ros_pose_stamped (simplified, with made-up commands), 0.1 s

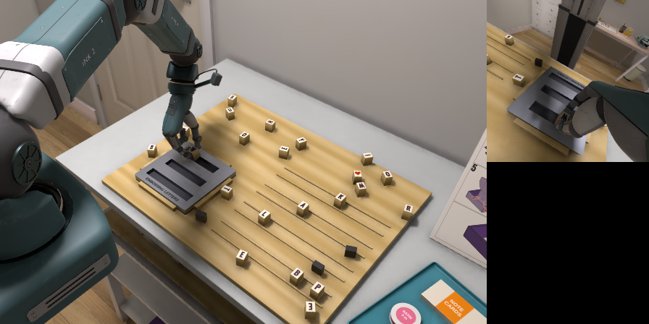R 526 209 859, 21 -28 -94, -98 1 -22, 8, tips 15 31 125, 15 64 126, 7 44 69. Base. Camera -41 -484 1627, 54 50 -68, 67 -74 -1
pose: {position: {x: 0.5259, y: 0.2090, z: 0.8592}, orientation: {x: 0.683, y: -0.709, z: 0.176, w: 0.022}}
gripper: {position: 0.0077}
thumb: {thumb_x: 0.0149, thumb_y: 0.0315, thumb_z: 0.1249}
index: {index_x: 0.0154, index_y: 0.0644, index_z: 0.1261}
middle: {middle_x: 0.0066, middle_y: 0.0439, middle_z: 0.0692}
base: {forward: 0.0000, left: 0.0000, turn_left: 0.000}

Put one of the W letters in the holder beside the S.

pose: {position: {x: 0.5267, y: 0.2094, z: 0.8534}, orientation: {x: 0.688, y: -0.704, z: 0.166, w: 0.060}}
gripper: {position: 0.0000}
thumb: {thumb_x: 0.0152, thumb_y: 0.0374, thumb_z: 0.1236}
index: {index_x: 0.0162, index_y: 0.0583, index_z: 0.1247}
middle: {middle_x: 0.0065, middle_y: 0.0438, middle_z: 0.0698}
